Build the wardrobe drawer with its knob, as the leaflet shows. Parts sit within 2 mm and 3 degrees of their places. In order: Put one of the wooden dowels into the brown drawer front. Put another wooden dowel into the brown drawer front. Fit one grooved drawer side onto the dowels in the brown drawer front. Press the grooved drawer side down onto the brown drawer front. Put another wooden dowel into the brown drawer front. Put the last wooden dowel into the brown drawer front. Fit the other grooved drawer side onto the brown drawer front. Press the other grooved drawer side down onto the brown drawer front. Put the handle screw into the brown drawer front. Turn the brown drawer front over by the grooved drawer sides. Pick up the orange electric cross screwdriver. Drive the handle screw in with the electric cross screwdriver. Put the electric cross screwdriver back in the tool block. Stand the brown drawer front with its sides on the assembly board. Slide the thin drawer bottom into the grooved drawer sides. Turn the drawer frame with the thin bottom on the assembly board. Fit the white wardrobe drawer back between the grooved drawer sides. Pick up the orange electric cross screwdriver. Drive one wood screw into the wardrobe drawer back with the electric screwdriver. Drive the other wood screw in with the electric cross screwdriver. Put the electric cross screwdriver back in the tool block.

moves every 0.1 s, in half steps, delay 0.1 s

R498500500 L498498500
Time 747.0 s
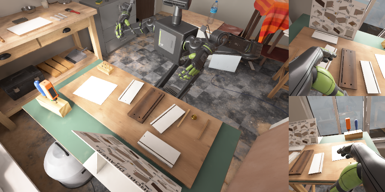C548 R476629515543564437426485435096t515488623i521606624m504606625r487607622l472604602e449665599 L553627421432568527519480596096t515512623i521394624m504394625r487393622l472396602e658620453

R498496500 L498496500
R498488500e500488500 L498488500e500488500
R500476500e500476500 L498476500e500474502
R500464500e500466500 L500464500e500466500
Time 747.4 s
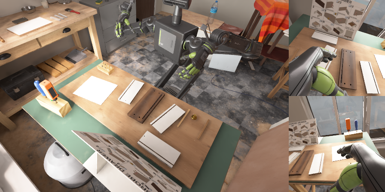C548 R476627515543564437426485435096t515488623i521606624m504606625r487607622l472604602e449663598 L553625421432568527519480596096t515512623i521394624m504394625r487393622l472396602e658619453

R498456500e498456500 L500456500e500460498
R498446500e496448496 L498446500e496456496
R498452500e498454498 L498450500e498458496
R498456500e500458500 L498456500e500458500
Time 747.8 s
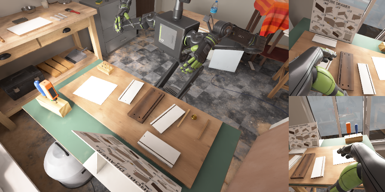C548 R476616515543565437426485435096t515488623i521606624m504606625r487607622l472604602e449654598 L553614420432568527519480596096t515512623i521394624m504394625r487393622l472396602e657610453

R500458500e500458500 L498458502e500458500
R500458502e500460500 L498458502e500458500
R498458502e500460500 L500458500e500458500
R498458500e500458500 L500458500e500458500
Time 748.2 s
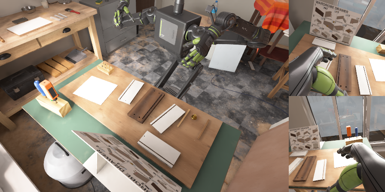C548 R476607515543565437426485435096t515488623i521606624m504606625r487607622l472604602e449644598 L553605421432568527519480596096t515512623i521394624m504394625r487393622l472396602e657601452

R500458500e500458500 L498458500e500458500
R500458500e500460502 L498458502e500458500
R498458500e500458500 L500456502e500458500
R498460502e500462500 L500458500e500460500
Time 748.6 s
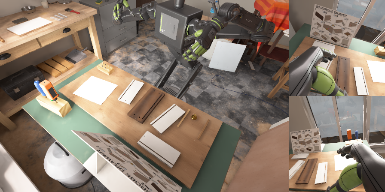C548 R476598515543564437426485435096t515488623i521606624m504606625r487607622l472604602e449635598 L553596421432568527519480596096t515512623i521394624m504394625r487393622l472396602e657592452

R500460502e500462500 L500460500e500460500
R500460500e500462500 L500460502e500460500
R500460500e500460502 L498458502e500458500
R500464502e502464502 L498464500e500460502
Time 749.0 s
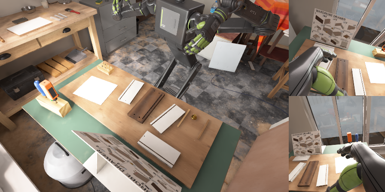C548 R476589515543564437426485435096t515488623i521606624m504606625r487607622l472604602e449626598 L553587421432568527519480596096t515512623i521394624m504394625r487393622l472396602e657583452

R500474502e506474504 L500472500e504464504
R500484502e506486504 L500484502e502480504
R500494502 Le502490504
hold
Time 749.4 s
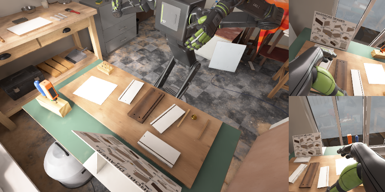C548 R476585515543564437426485435096t515488623i521606624m504606625r487607622l472604602e449620599 L553583420432568527519480596096t515512623i521394624m504394625r487393622l472396602e658575453

hold
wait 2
Rm500499500
Ri498500500m500485500r500492501l500499501
Ri496500500m500453485r500462496l502480507
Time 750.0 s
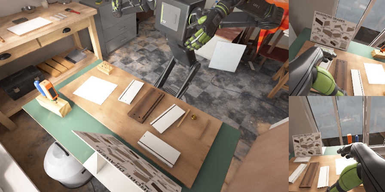C548 R476584515543564437426485435096t515488623i521606624m504602625r487605622l472604602e449620599 L553582420432568527519480596096t515512623i521394624m504394625r487393622l472396602e658575453

Ri495500500m501445465r502437471l505448498
Rm502458453r502447450l507438471
Ri498500500m502483464r502474452l505459452
Rm501495483l502486462
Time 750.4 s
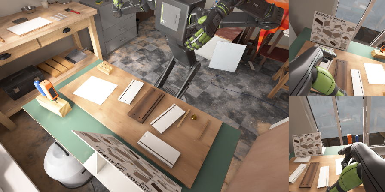C548 R476584515543564437426485435072t515488623i516604624m505546585r489541583l478543589e449620599 L553582420432568527519480596096t515512623i521394624m504394625r487393622l472396602e658575453

Rm501499495r501500491l500500483
hold
R496506498500498502500t500511501i500489501m500500499r500500498l501501497
R492518494502494504500
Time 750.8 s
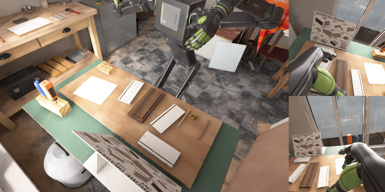C548 R476585515543565437426485434071t515488623i515605624m506544575r490540567l478538561e449620599 L553582420432568527519480596096t515512623i521394624m504394625r487393622l472396602e658575453

R486534486506490510500t500513500i500487500
R476554476510486516500t500510496i499487489
R470568470512480520500t500512490i500486484
R468576470514478520500t501512484i501489485
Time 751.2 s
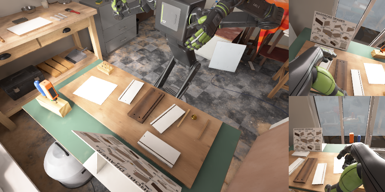C548 R472594511542572445434482427044t515505622i515584620m506544574r490540566l479539559e451625598 L553582420432568527519480596096t515512623i521394624m504394625r487393622l472396602e658575453

R468578468514478522500t501510486i502490492
R468580468514478522500t501511491i502490497e512530486
R468578468514478522500t500510497i501489499e510528484
R470578470514480522500t501512499i500495500e508522484
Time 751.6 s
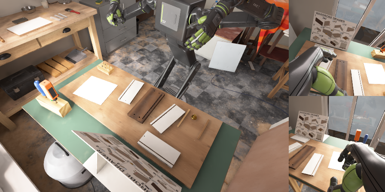C548 R465612504539583460451482415023t517519607i517571608m506544574r490540566l479539559e454632596 L553582420432568527519480596096t515512623i521394624m504394625r487393622l472396602e658575453

R470578470512480524500i500495500
R470580470512478524500t500501499i501495498m500500499r500500499
R470578468514478522500t500497500i500498500m500500501r500501500
R470578468514478522500t500499500m500500501r500500501
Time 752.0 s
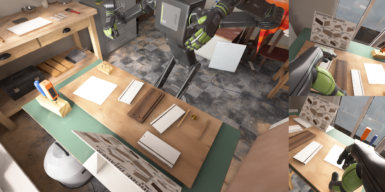C548 R458631497529592475470484406011t517528606i518564607m506544574r490540566l479539559e456637593 L553582420432568527519480596096t515512623i521394624m504394625r487393622l472396602e658575453

R470578470514478522500t501503500m500500501r500500501
R470578470512478522500t500503499i500497499
R470578470512478524500t501511496i502488495m500500497r500500498l500500498
R470578470514478524500t500501500i500500501m500500499r500500499l500500501
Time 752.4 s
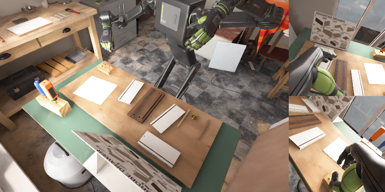C548 R451648490517598488489490401009t518529606i518563607m506543574r490540566l479539559e456639586 L553582420432568527519480596096t515512623i521394624m504394625r487393622l472396602e658575453

R472576474512478522500i499504501r500500501l500500501
R476574476510482518500m500500502r500500501
R482568484508486514500t500498501m500500501
R490560492504492510500
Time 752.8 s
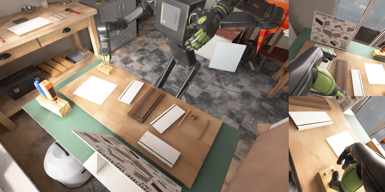C548 R445666484503600499505499400008t518530606i518564607m506543574r490540566l479539560e457640578 L553582420432568527519480596096t515512623i521394624m504394625r487393622l472396602e658575453

R498546498
R500530502500500502500
R500514504
hold
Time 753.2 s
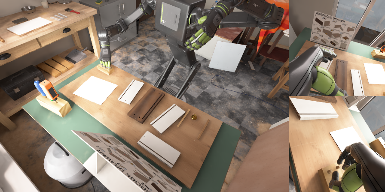C548 R443675483500600500508500400009t518530606i518565607m506543574r490540566l479539560e459643577 L553582420432568527519480596096t515512623i521394624m504394625r487393622l472396602e658575453

R500500502
hold
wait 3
R502496504
R502494504
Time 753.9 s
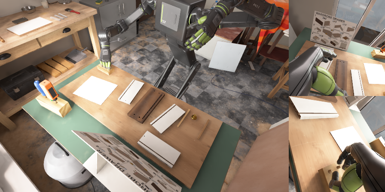C548 R443675483500600500508500400009t518530606i518565607m506543574r490540566l479539560e459643577 L553582420432568527519480596096t515512623i521394624m504394625r487393622l472396602e658575453

R500496504
hold
hold
R502502504
R502506506
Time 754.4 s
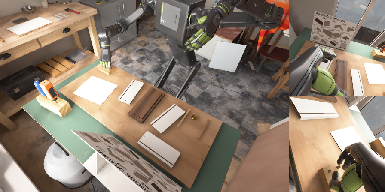C548 R444675483500600500508500400009t518530606i518565607m506543574r490540566l479539560e459643577 L553582420432568527519480596096t515512623i521394624m504394625r487393622l472396602e658575453

R504512508
R504514510
R504512510
R502510508
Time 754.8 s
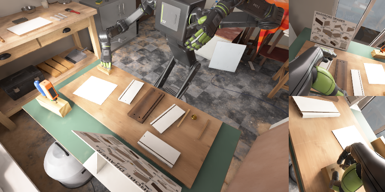C548 R444678484500600500507500400009t518530606i518565607m506543574r490540566l479539560e460644579 L553582420432568527519480596096t515512623i521394624m504394625r487393622l472396602e658575453

hold
hold
hold
Rt500505500i501496500
hold
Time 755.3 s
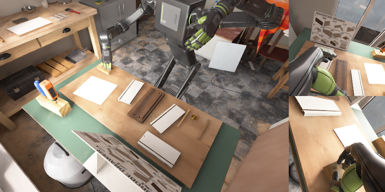C548 R444679485500600500507500400009t518530606i518564607m506543574r490540566l479539560e460645580 L553582420432568527519480596096t515512623i521394624m504394625r487393622l472396602e658575453

Ri501496500
Ri500496500
Ri500496500
Rt500497500i500496500
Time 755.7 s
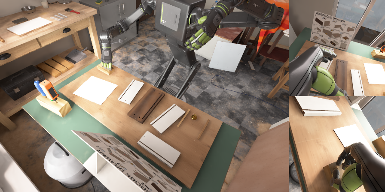C548 R444679485500600500507500400002t518535606i519560607m506543574r490540566l479539560e460645580 L553582420432568527519480596096t515512623i521394624m504394625r487393622l472396602e658575453

Rt500496500i501495500
hold
Ri500495500
Rt500501500i500500499
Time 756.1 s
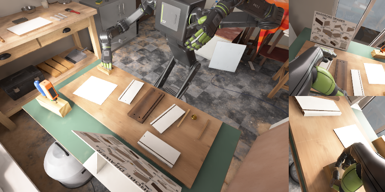C548 R444679485500600500507500400002t518531606i519554608m506543574r490540566l479539560e460645580 L553582420432568527519480596096t515512623i521394624m504394625r487393622l472396602e658575453

Rt500504499i500498498m500500498r500500498l500500498
Rm500500497r500500497l501500497
R500496502t500504499i500497499m500500497r500500497
R502490502m500500497r500500497l501501497
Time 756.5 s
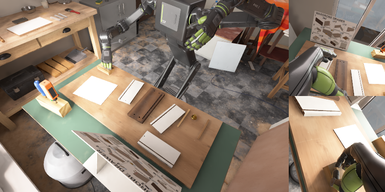C548 R444679485500600500507500400000t518534606i519554607m506543572r490540564l479539558e460645580 L553582420432568527519480596096t515512623i521394624m504394625r487393622l472396602e658575453

R502482502t500503499i501496499m500500497r500500497
R500474502i501495498m500500497r500500497l500500498
R500464502m500500497r500500497l500500498
R500454504
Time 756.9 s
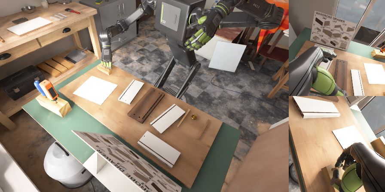C548 R444676485500600500507500400000t517535606i519553608m507544569r490540561l479540555e459644579 L553582420432568527519480596096t515512623i521394624m504394625r487393622l472396602e658575453

R500452502m500500497r500501498l500501498
R500460502
R500472502
Rm500501499r500501499
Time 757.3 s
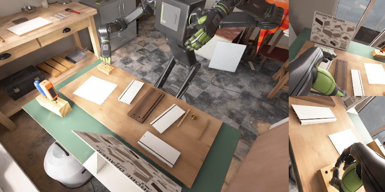C548 R445667485500600500508500400000t517535606i519553608m507544565r490541558l478541553e457641578 L553582420432568527519480596096t515512623i521394624m504394625r487393622l472396602e658575453

hold
hold
hold
B500501501
B504505509
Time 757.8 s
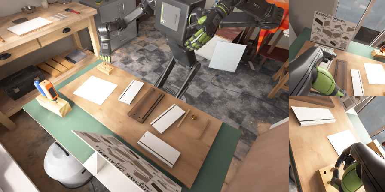C548 R444666485500600500508500400000t517535606i519553608m507544564r490541558l478541553e456640578 L553582420432568527519480596096t515512623i521394624m504394625r487393622l472396602e658575453

B509513523
B515522538
B521530551
B525536561
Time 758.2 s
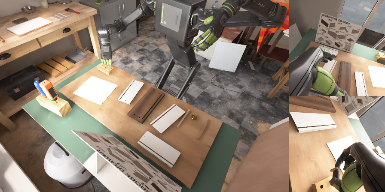C548 R449665472500600499514499401000t517535606i519553608m507545564r490541558l478541552e455640565 L561582415430568522512481597096t515512623i521394624m504394625r487393622l472396602e664575453

B526540567
B526541569
B525538566
B523534560
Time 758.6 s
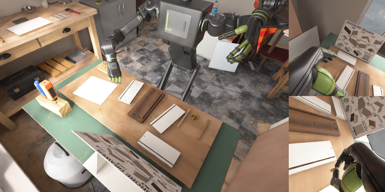C548 R469666429500600500533500406000t517535606i519553608m507545564r490541558l478541552e456640522 L590583394427568509493480598096t515512623i521394624m504394625r487393622l472396602e683575455

R498496508498500500500 B519528549
B514521535
B508511520
hold
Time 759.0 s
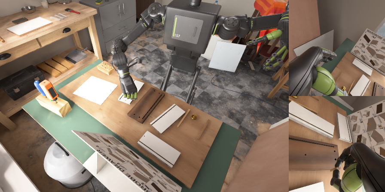C548 R490665400500600500548500412000t517535606i519553608m507545564r490541558l478541552e462640491 L615583385426568497478480595096t515512623i521394624m504394625r487393622l472396602e697575459

hold
hold
hold
hold
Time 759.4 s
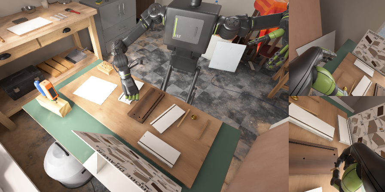C548 R490665400500600499548499413000t517535606i519553608m507545564r490541558l478541552e463640489 L616582386427568496477481595096t515512623i521394624m504394625r487393622l472396602e698575459

hold
hold
hold
hold
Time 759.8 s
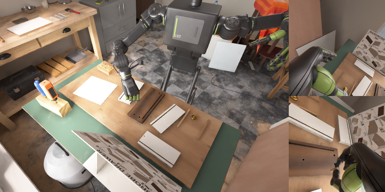C548 R491666398500600500549500413000t517535606i519553608m507545564r490541558l478541552e463640489 L617583385427568496477480595096t515512623i521394624m504394625r487393622l472396602e698575459

R510498514500498500500
R524500526
R541502547500494500500
R557500563500492500500
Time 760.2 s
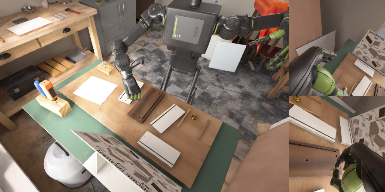C548 R494666401500600500549500413000t517535606i519553608m507545564r490541558l478541552e463641490 L616582385427568496477480595096t515512623i521394624m504394625r487393622l472396602e698575459

R565500571500492498500
R569502575502490498500
R569504575502490498500
R567504573500492498500
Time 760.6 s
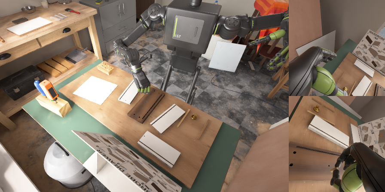C548 R507666416500600500555500416000t517535606i519553608m507545564r490541558l478541552e462644499 L616582385427568496477480595096t515512623i521394624m504394625r487393622l472396602e698575459

R557510565502492500500
R543518551502492500500t501503500i501495497r499501500
R528530530
R512536514
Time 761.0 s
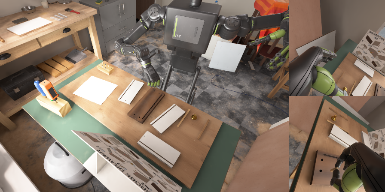C548 R521670431500600500560500420000t518534607i519553608m507545564r490542558l478541552e464648507 L617582385427568496477480595096t515512623i521394624m504394625r487393622l472396602e698575459

R502530504
R498520502
R498510502
hold
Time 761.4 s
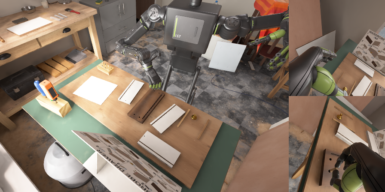C548 R522676432500600501560500420000t518534607i519552608m507545564r490542558l478541552e465649509 L616582385427568496477480595096t515512623i521394624m504394625r487393622l472396602e698575459

hold
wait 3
R498498498
hold
hold
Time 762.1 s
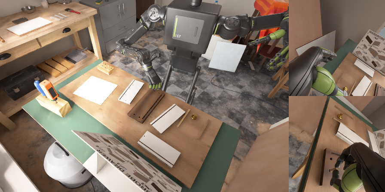C548 R522676431500600501560500420000t518534607i519552608m507545564r490542558l478541552e465649509 L616582385427568496477480595096t515512623i521394624m504394625r487393622l472396602e698575459

hold
R500500502
R500502500498500502500
R500504500496500504500
R500504500496500504500
